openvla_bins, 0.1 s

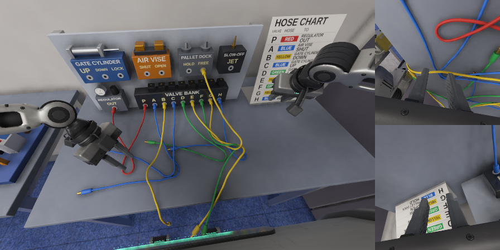R 317 -95 494, 10 15 98, -98 -17 13, 30. L -195 112 441, 47 66 58, 33 -75 58, 30. Base. Head -7 52. Camera 514, 0 -62 -79

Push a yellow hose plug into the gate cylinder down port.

130 129 129 128 129 129 71 140 139 124 128 145 150 71 128 128 128 128 128
